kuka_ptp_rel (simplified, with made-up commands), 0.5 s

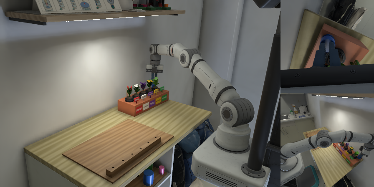R joints 27 61 38 0 81 -145, 718 -338 113, 0 0 -100, -89 -47 0, 7. Torso joints 488. Base. Camera -215 1119 665, 55 -76 -35, -80 -59 3

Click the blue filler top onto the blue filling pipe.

PTP_REL {A1 0.00, A2 -0.01, A3 0.05, A4 0.00, A5 -0.05, A6 0.00}
GRIP(43.9)
